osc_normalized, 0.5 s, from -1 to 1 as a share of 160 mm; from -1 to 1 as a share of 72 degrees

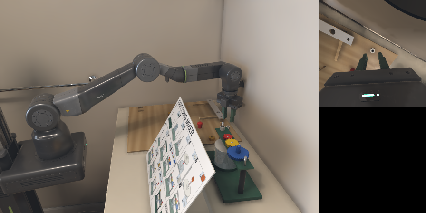R 852 -12 72, 5 3 -100, 42 -91 0, 33. Base. Camera 333 -893 632, 19 88 -44, 97 -23 -5

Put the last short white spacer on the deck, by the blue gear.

[0.009, 0.015, -0.132, -0.001, -0.004, 0.000, 0.40, 0.000, 0.000, 0.000]
